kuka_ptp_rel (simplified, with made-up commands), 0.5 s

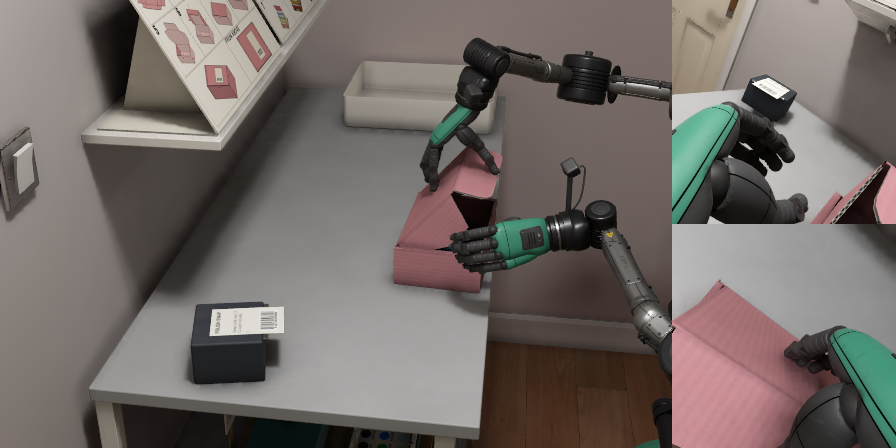R joints 102 22 -68 81 71 -102 59, 572 -41 970, -35 3 -93, 93 -7 -35, 96, tips 15 -11 123, 21 105 124, 4 106 125, -12 105 122, -28 104 102. L joints 52 50 -60 135 -18 -85 144, 556 124 932, 82 -43 -38, -52 -83 -18, 30, tips 15 -25 124, 21 -69 125, 4 -69 125, -12 -70 121, -28 -72 109. Torso joints 163. Base. Camera 498 1596 1706, 17 -88 -45, -98 -18 -2

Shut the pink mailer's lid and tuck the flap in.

R: PTP_REL {A1 -0.01, A2 0.08, A3 0.04, A4 0.19, A5 0.03, A6 -0.08, A7 0.10}
R: SET_thumb({thumb_x 0.1, thumb_y 2.8, thumb_z 0.3})
R: SET_middle({middle_x 1.3, middle_y -0.1, middle_z 0.6})
L: PTP_REL {A1 1.52, A2 1.86, A3 2.16, A4 0.95, A5 5.08, A6 -1.00, A7 -3.51}
L: GRIP(29.3)
